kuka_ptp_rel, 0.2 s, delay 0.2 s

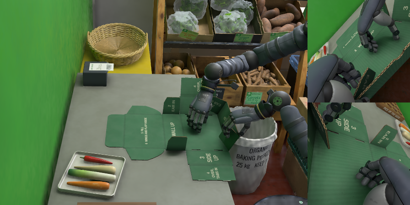R joints 44 26 -52 92 56 -66 -11, 550 -50 18, 0 -1 -100, 53 85 -1, 54, tips 15 13 124, 21 85 125, 4 79 125, -12 81 121, -27 83 109. L joints 18 23 -40 130 5 -86 32, 456 76 64, 18 -2 -98, -94 29 -18, 25, tips 15 -27 124, 20 -67 126, 4 -66 125, -12 -67 122, -28 -69 110. Torso joints 717. Base. Camera 895 1300 954, -9 -85 -52, -100 7 5

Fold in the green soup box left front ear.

R: GRIP(53.1)
R: SET_index({index_x 0.1, index_y -2.5, index_z 0.6})
L: PTP_REL {A1 -0.03, A2 -0.04, A3 -0.07, A4 -0.06, A5 -0.09, A6 0.06, A7 0.02}
L: GRIP(23.9)
